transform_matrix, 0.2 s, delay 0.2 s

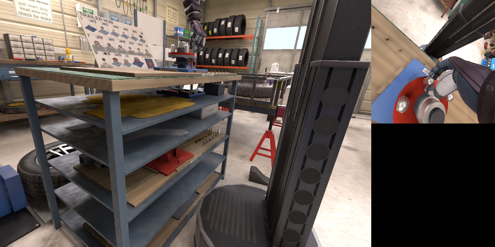R 382 -185 984, 36 -9 -93, -90 24 -38, 24, tips 12 21 104, 20 58 105, 5 58 105, -8 34 54, -18 33 49. Base. Camera 131 707 891, 28 -91 -30, -95 -31 5
matrix: -0.257 -0.895 0.364 0.382 -0.966 0.240 -0.092 -0.185 -0.005 -0.376 -0.927 0.984; gripper: 0.024; thumb: 0.012 0.021 0.104; index: 0.020 0.058 0.105; middle: 0.005 0.058 0.105; ring: -0.008 0.034 0.054; little: -0.018 0.033 0.049
base: 0.000 0.000 0.000

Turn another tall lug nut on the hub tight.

matrix: 0.265 -0.894 0.361 0.382 -0.964 -0.246 0.099 -0.185 0.000 -0.374 -0.927 0.983; gripper: 0.013; thumb: 0.014 0.031 0.102; index: 0.019 0.053 0.104; middle: 0.005 0.053 0.104; ring: -0.009 0.034 0.054; little: -0.018 0.033 0.050
